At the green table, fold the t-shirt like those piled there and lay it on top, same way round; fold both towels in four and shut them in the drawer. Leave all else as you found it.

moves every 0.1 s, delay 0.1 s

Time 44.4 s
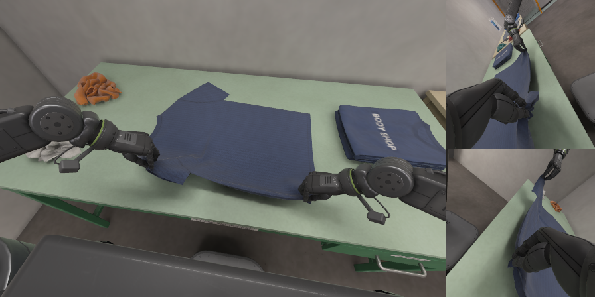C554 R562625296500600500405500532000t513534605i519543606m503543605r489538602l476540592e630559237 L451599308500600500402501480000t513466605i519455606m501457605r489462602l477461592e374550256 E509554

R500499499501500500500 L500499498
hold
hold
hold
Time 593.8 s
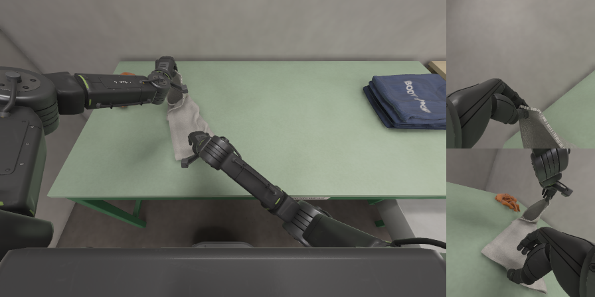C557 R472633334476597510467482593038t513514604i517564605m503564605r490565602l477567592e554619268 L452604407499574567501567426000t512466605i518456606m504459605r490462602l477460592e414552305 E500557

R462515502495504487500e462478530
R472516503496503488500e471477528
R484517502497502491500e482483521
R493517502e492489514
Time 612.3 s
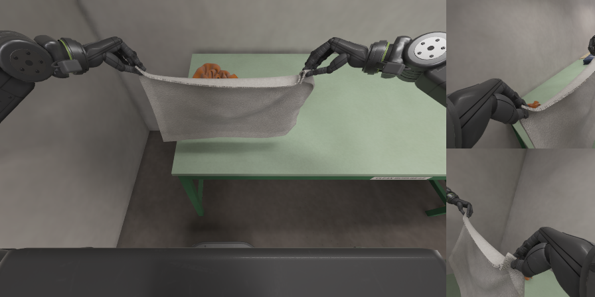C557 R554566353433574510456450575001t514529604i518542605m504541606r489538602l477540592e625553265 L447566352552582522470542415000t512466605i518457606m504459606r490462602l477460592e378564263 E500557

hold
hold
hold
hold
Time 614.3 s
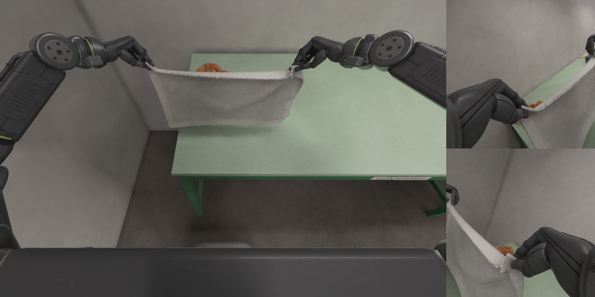C557 R553575370445581520465456582001t514529604i518542605m504542606r489538602l477540592e620552276 L446575370553582522467544416000t512466605i518457606m504459606r490462602l477460592e386572275 E500557

R499526490500506494500 L501526489500496506500
R499528485499506494500 L500528485500495507500
R499527481499505494500 L500528481499495506500
R499525477499504495500 L500526478499496505500
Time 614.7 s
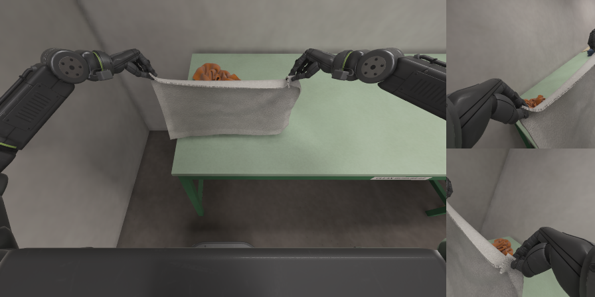C557 R553583369452585523468458585001t513529604i518542605m504542606r489538602l477540592e620551275 L446583368548585524468542415000t512466605i518457606m504459606r490462602l477460592e385573273 E500557

R499523473499504496500 L500524474499496504500
R500522470499504496500 L500522470499496504500
R499521468499503496500 L501521468499497504500
R500520468499503496500 L501520467499497503500
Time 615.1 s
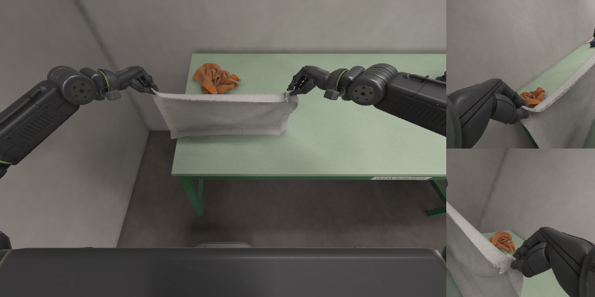C557 R553591361458587524470461587001t513529604i518542605m504542606r489538602l477540592e623551270 L446591361542587525471540413000t512466605i518457606m504459606r490462602l477460592e382573266 E500557

R500519469499503497500 L501519469499498503500
R499519470499503498500 L500519470498498502500
R499519471499502498500 L500519471498498502500
R499518472499502498500 L500519472498498502500
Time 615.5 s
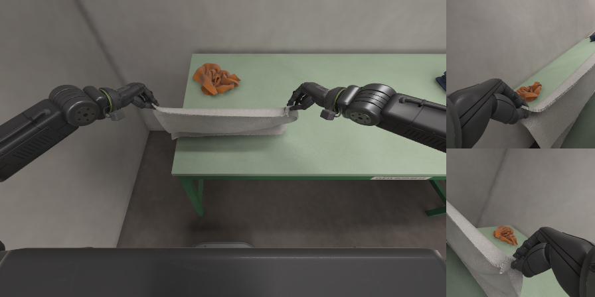C557 R553597352462589525471463588001t513529604i518542605m504542606r489538602l477540592e625554265 L446597351539589526472538412000t512466605i518457606m504459606r490462602l477460592e378572259 E500557

R500518473499502498500 L500518472499498502500
R500518473499502498500 L500518473499498502500
R500518474499502498500 L500518473499498502500
R500518474499502498500 L500518474499498502500
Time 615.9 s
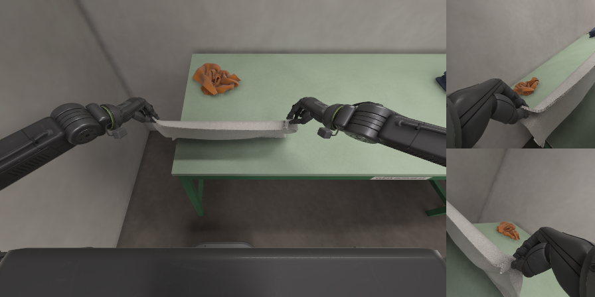C557 R553603344464590525473464589001t513529604i518542605m504542606r489538602l477540592e627556260 L446603343536590525473536411000t512466605i518457606m504459606r490462602l477460592e376570253 E500557

R500518475498502498500 L501518474498498502500
R500518475 L500517475
R500518475498501499500 L500518475498499501500
R500518476 L500518476
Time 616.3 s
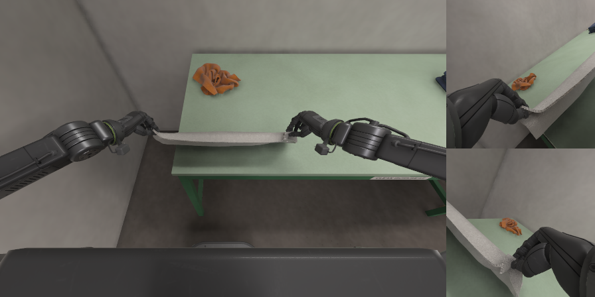C557 R553609336466591524474466590001t513529604i518542605m504542606r489538602l477540592e628557256 L446609335534591525475534410000t512466605i518457606m504459606r490462602l477460592e375569248 E500557

R500518476 L500518476498500501500e497492491
R500518477498501499500 L500518477498500501500
R500518477 L499518477498499501500
R500517479 L500517478
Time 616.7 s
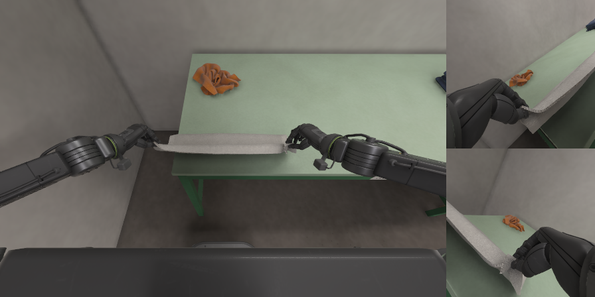C557 R553615329467591523474467591001t513529604i518542605m504542606r489538602l477540592e629557252 L447615328534591524475533409000t512466605i518457606m504459606r490462602l477460592e374567245 E500557

R500512484 L500512484
R500507490499500500500
hold
hold
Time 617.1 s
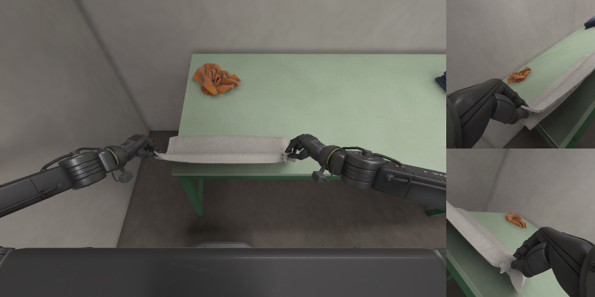C557 R553619324467592522475469592001t513529604i518542605m504542606r489538602l477540592e629558251 L447620323533592523476532408000t512466605i518457606m504459606r490462602l477460592e374566243 E500557

hold
L499500498
hold
hold
hold
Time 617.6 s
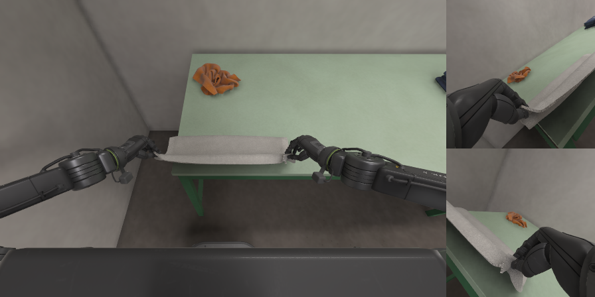C557 R553620323467592522475469592001t513529604i518542605m504542606r489538602l477540592e629558251 L447620323533592523476532408000t512466605i518457606m504459606r490462602l477460592e373566243 E500557

hold
R501490496493501500500 L499490496493499500500
R501480492486502500500 L499480492486498500500
R501473489481502500500 L498472489480498500500
R500470487478502500500 L498470487477498500500
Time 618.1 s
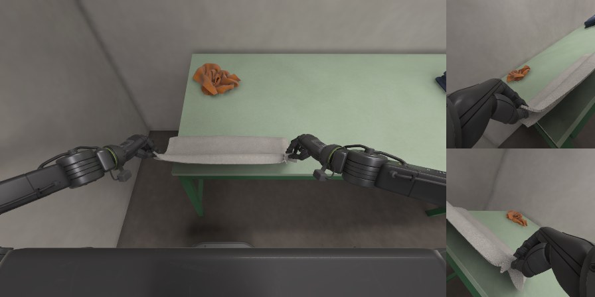C557 R553618323467593517476474594001t513529604i518542605m504542606r489538602l477540592e629556250 L446618322533593518477527406000t512466605i518457606m504459606r490462602l477460592e373563243 E500557

R499470487477501500500 L499469487477499500500
R499469487476501501500 L499469487476499500500
R499470488476501501500 L500469488476499500500
R499470488477501501500 L500469488477499500500
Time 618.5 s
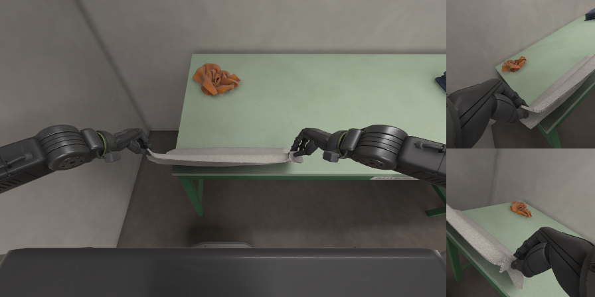C557 R553609319467594496479497598001t513529604i518542605m504542606r489538602l477540592e629553250 L446609318533594496479504402000t512466605i518457606m504459606r490462602l477460592e372558245 E500557

R499469488480501501500 L501468488480499499500
R499468487484501501500 L500467488484499499500
R500466487487501501500i497478488 L500466488487499499500
R500466488489502501500 L500466488489498499500
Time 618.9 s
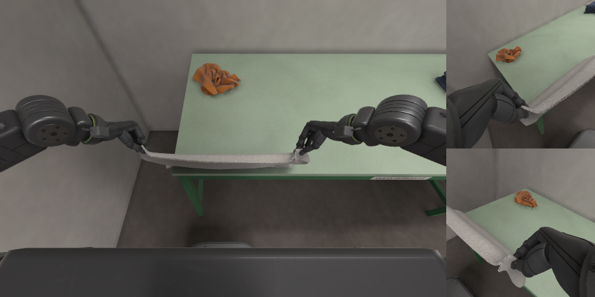C557 R553599315466591476480518596000t513529604i518542605m504542606r489538602l477540592e629551252 L446600314534591476481482404000t512466605i518457606m504459606r490462602l477460592e373559248 E500557

R501467489490502501500 L500468489490498499500
R500471491490502501500m500487493 L500470490490498499500
R501476493490502501500t505539477i497478487 L499476492489498499500
R500483495490502501500 L499483494490498499500e502501510
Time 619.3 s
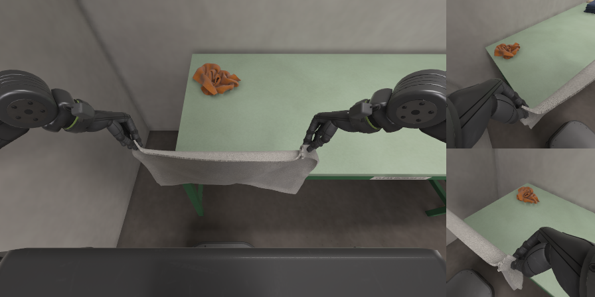C557 R553589311465587466482529594000t513528604i518541605m504541606r489538602l477540592e629550253 L446590311536587467483471406000t512466605i518457606m504459606r490462602l477460592e373558250 E500557

R500495497t505540477e499496506 L499495497e500498505
R500507498497501499500 L500507498497500500500
R500520499500500499500 L500520499500500501500
R500530499502499498500i497477487 L500529499502501502500
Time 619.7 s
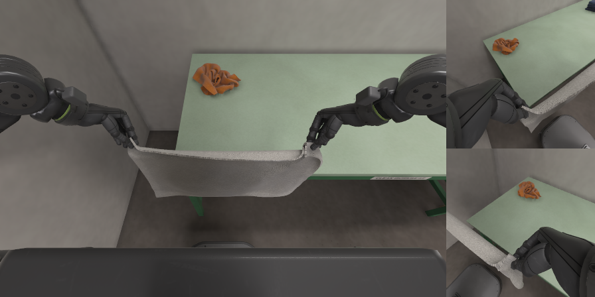C557 R553586310463584460483537592000t513528605i518541605m504541606r489538602l477540592e629549254 L446587309537584460484464408000t512466605i518457606m504459606r490462602l477460592e374558252 E500557

R500533499503499498500 L500533499
R500532500503499498500m501487492 L500532500503501502500
R500527503503499498500 L500528502504501502500
R500522506504499499500 L500522506
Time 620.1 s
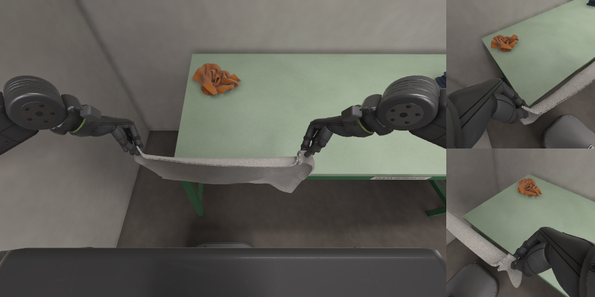C557 R553596310465585461483535592000t513528605i518541605m504541606r489538602l477540592e629550254 L446596310536585461484465408000t512466605i518457606m504459606r490462602l477460592e373559251 E500557

R500517511504500499500 L500517511505500501500
R501514517505500498500 L500514517505500501500
R501512523505500498500 L500512523505500502500
R500511527505499498500 L500511528505500502500
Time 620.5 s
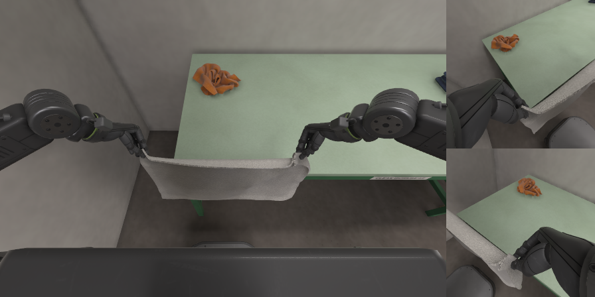C557 R553602314466587464483532593000t513528605i518541605m503541606r489538602l477540592e628552256 L446603313534587465484469406000t512466605i518457606m504459606r490462602l477460592e374562252 E500557

R500510531505499499500 L500510531505501502500
R500510534505499499500 L500510533505501501500
R501509535505500499500 L500509535505501501500
R501509535505500498500 L500508535505500501500
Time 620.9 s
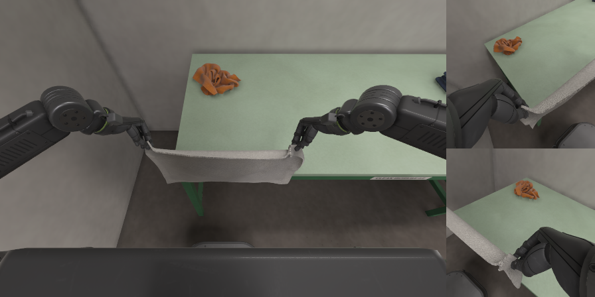C557 R553606323468589468482527595000t513528605i518541605m503541606r489538602l477540592e626554262 L446606322533589469484473405000t512466605i518457606m504459606r490462602l477460592e377569257 E500557

R500508535505500498500 L500508534505500502500
R500508533505500498500 L500509533505500502500
R500508531505500498500e490503521 L500509531505500502500
R500508530505500498500 L499509530505500502500
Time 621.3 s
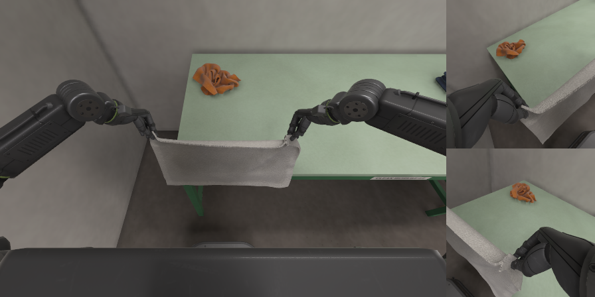C557 R553609334470591473483523596000t513529605i518542605m503541606r489538602l477540592e623556269 L446609334531591473483478404000t512466605i518457606m504459606r490462602l477460592e382575264 E500557

R500508529505500498500 L499509528504500502500
R500509528504501498500 L500509528504499502500
R500509528504501498500 L500509528504499502500
R501509528504501498500 L500508528504499502500
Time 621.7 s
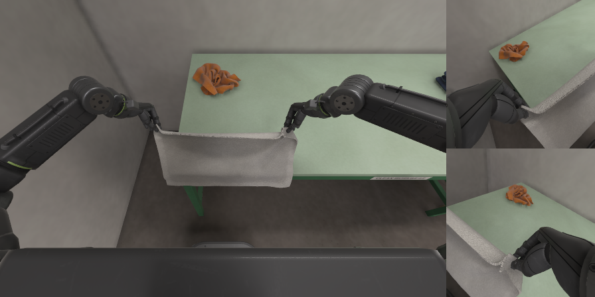C557 R553612344471593477483519597000t513529605i518542605m503541606r489538602l477540592e620557275 L446612343530593477484481403000t512466605i518457606m504459606r490462602l477460592e386579269 E500557

R501508528504501498500 L500508528504499502500
R500508528504501498500 L500508527504499502500
R500508528504501498500 L500508528505500502500
R500508528504501498500 L500508528505500502500
